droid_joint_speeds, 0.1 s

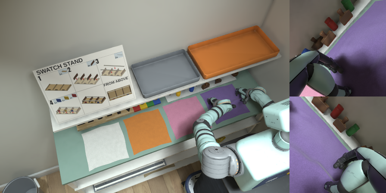R joints 9 18 -7 85 30 -62 26, 469 -288 12, 0 0 -100, 100 0 0, 38, tips 13 16 105, 17 61 105, 4 71 105. L joints 54 -4 -79 49 32 -70 106, 470 -88 13, 1 0 -100, -100 0 -1, 37, tips 13 -14 105, 18 -57 106, 3 -71 106. Torso joints 358. Base. Camera -151 553 1449, 51 -15 -85, -34 -94 -4

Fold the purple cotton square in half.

[0.00, 0.00, 0.00, -0.01, 0.00, 0.00, 0.00, 0.59, -0.001, 0.015, 0.001, 0.000, 0.010, 0.001, 0.000, 0.000, 0.000, 0.00, 0.00, 0.00, -0.01, 0.00, 0.01, 0.00, 0.75, 0.001, -0.037, 0.001, 0.000, 0.000, 0.000, 0.000, 0.000, 0.000, 0.000, 0.000, 0.000, 0.00]
